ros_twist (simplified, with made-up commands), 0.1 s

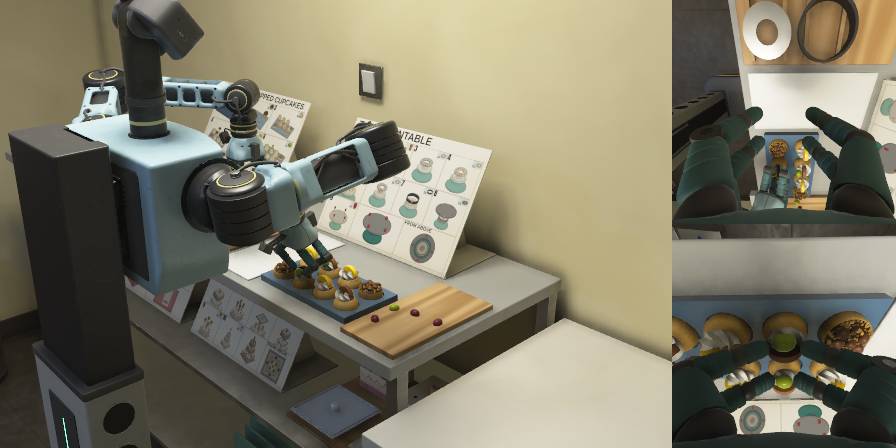R 409 34 43, 29 0 -96, 0 100 0, 26, tips 19 -20 109, 19 22 109, -19 17 109, -19 -17 109. L 413 254 165, 0 0 -100, 100 0 0, 43, tips 19 30 131, 19 -30 131, -19 -30 131, -19 29 131. Base. Camera -552 -1180 774, 60 70 -37, 76 -65 -1

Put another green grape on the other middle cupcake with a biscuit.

right_twist: {linear: {x: 0.000, y: 0.000, z: 0.000}, angular: {x: 0.00, y: 0.00, z: 0.00}}
right_gripper: {position: 0.022}
right_thumb: {thumb_x: 0.000, thumb_y: 0.000, thumb_z: 0.000}
right_index: {index_x: 0.000, index_y: -0.008, index_z: -0.010}
right_middle: {middle_x: 0.000, middle_y: 0.000, middle_z: 0.000}
right_ring: {ring_x: 0.000, ring_y: 0.000, ring_z: 0.000}
left_twist: {linear: {x: 0.000, y: 0.000, z: 0.000}, angular: {x: 0.00, y: 0.00, z: 0.00}}
left_gripper: {position: 0.043}
left_thumb: {thumb_x: 0.000, thumb_y: 0.000, thumb_z: 0.000}
left_index: {index_x: 0.000, index_y: 0.000, index_z: 0.000}
left_middle: {middle_x: 0.000, middle_y: 0.000, middle_z: 0.000}
left_ring: {ring_x: 0.000, ring_y: 0.000, ring_z: 0.000}
cmd_vel: {linear: {x: 0.000, y: 0.000}, angular: {z: 0.00}}
